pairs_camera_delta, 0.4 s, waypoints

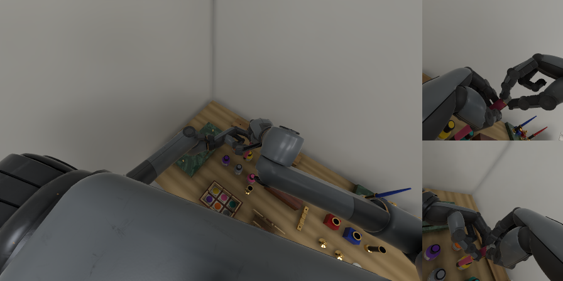R 149 0 576, 5 44 90, 1 -90 44, 3, tips 14 38 123, 24 57 124, 6 58 124, -14 43 56. L 146 13 612, 87 44 -24, -50 76 -42, 10, tips 17 -33 123, 25 -60 124, 6 -59 124, -14 -42 56. Base. Head 20 60. Camera 729, 0 -50 -87

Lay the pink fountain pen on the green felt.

R: position x=-1 y=+0 z=+0 rotation rx=-0.5 ry=+4.5 rz=+8.0 grip=-3 thumb thumb_x=+8 thumb_y=+32 thumb_z=-16 index index_x=-1 index_y=-17 index_z=-7 middle middle_x=+0 middle_y=-20 middle_z=-12 ring ring_x=+0 ring_y=+0 ring_z=+0 | L: position x=-1 y=+0 z=+0 rotation rx=+0.0 ry=+0.0 rz=+0.0 grip=-10 thumb thumb_x=+4 thumb_y=-28 thumb_z=-12 index index_x=-1 index_y=+13 index_z=-5 middle middle_x=+0 middle_y=+15 middle_z=-7 ring ring_x=+0 ring_y=+0 ring_z=+0 | base forward=+0 left=+0 turn_left=+0.0 | head pan=-0.1 tilt=-0.1
